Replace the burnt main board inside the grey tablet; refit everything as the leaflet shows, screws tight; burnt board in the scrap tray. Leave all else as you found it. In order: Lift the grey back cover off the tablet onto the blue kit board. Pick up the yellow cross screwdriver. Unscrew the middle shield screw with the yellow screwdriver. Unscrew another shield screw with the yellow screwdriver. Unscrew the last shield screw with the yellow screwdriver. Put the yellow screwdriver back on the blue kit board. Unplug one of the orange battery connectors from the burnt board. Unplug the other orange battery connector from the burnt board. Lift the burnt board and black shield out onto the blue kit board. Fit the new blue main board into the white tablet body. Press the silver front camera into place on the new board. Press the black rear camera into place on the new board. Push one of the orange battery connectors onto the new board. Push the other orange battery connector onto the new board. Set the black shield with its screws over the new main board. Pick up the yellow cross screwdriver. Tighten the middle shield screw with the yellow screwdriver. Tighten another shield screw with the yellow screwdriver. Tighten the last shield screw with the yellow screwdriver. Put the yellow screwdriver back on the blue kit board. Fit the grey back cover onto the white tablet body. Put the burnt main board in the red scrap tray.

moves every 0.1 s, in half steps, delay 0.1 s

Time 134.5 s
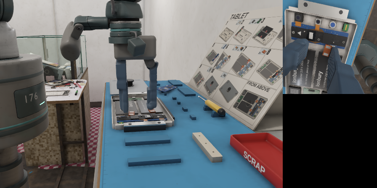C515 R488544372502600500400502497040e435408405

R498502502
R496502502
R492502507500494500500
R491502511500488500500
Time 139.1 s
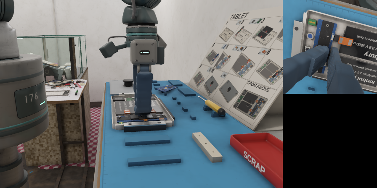C515 R496546370501600493491507599005e439411406

R498500498
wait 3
R500498498
R500498496
R500496496
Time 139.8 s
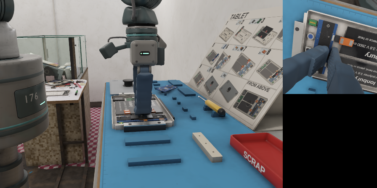C515 R496547370501600494491506599005e439411406

R500494496
R500492496
R500490496
hold
R498492496
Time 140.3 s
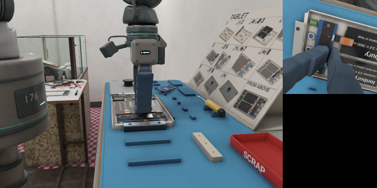C515 R496546370501600494491506599005e439411406

R498492496
hold
R500494496
hold
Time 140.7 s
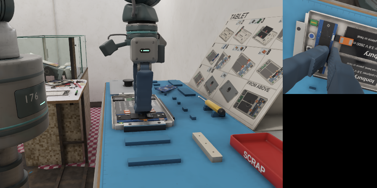C515 R496545370501600494491506599005e439411406

hold
hold
hold
hold
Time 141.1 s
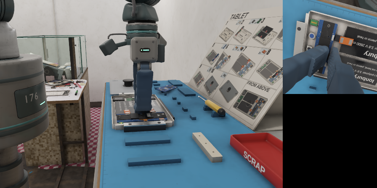C515 R496545370501600494491506599005e439411406

hold
hold
hold
hold
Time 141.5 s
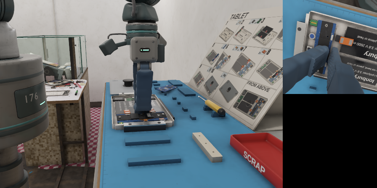C515 R496545370501600494491506599005e439411406

hold
hold
hold
hold
